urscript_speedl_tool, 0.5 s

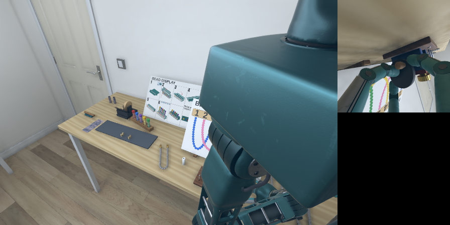R 302 696 444, -49 53 69, -78 -63 -7, 33, tips 0 2 146, 30 18 152, -32 18 152. Base. Camera 738, -2 56 83, 100 3 0

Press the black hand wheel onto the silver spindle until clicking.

speedl(in_tool([0.001, -0.006, -0.008, 0.00, 0.00, 0.00]), a=5)
rq_move(224)
set_thumb([0.000, 0.002, 0.000])
set_index([-0.004, 0.000, 0.000])
set_middle([0.000, 0.000, 0.000])
set_base([0.000, 0.000, 0.000])
